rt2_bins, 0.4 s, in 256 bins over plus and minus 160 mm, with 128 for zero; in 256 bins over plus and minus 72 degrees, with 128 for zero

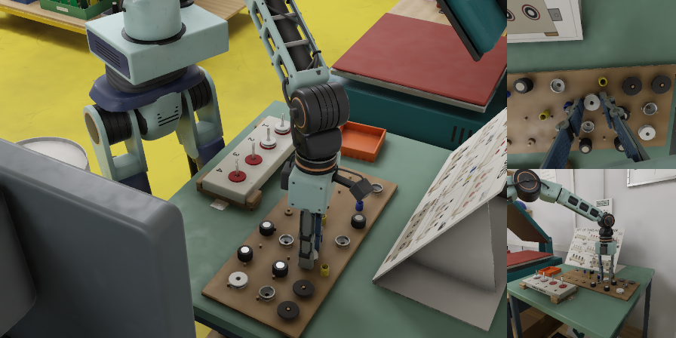R 684 -107 32, 0 -1 -100, 53 -85 1, 35. Base. Camera 1208 -640 771, -62 49 -61, 63 78 -1

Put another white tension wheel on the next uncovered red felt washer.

0 128 128 136 128 128 128 209 128 128 128
